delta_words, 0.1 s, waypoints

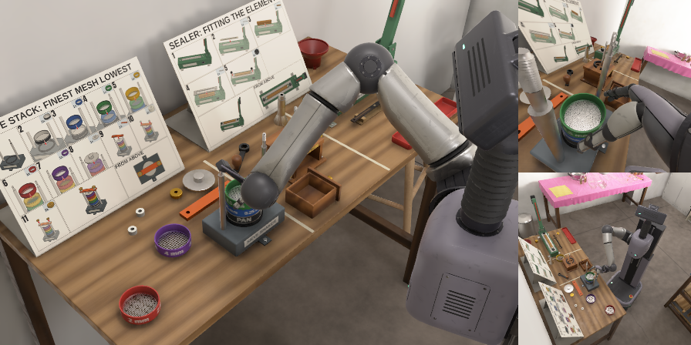R -7 931 1009, -40 83 38, 68 0 73, 81, tips 12 -11 103, 20 90 104, 5 90 105, -9 34 55. Base. Camera 1054, 0 65 76, 100 -1 0

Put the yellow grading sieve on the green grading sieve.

R right 30 up 28 near 1 tipnear 4 ccw 4 tipright 5t500501500i500500500m500500500r500500500 B500499501
